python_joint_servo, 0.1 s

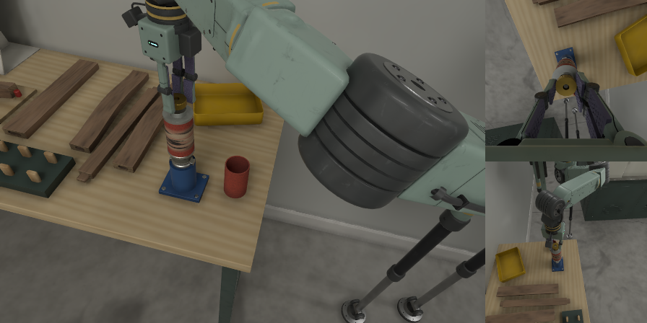R joints -13 114 89 77 67 96 -31, 737 -267 264, 0 0 -100, -55 -83 0, 33. Torso joints 618. Base. Camera 691 218 625, -12 -66 -74, -99 10 8
arm.servo_j([-0.233, 1.981, 1.561, 1.343, 1.176, 1.670, -0.544])
arm.gripper.move(0.033)
torso.move(0.618)
base.move(0.000, 0.000, 0.000)

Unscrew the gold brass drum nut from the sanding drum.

arm.servo_j([-0.237, 1.990, 1.567, 1.344, 1.162, 1.660, -1.020])
arm.gripper.move(0.001)
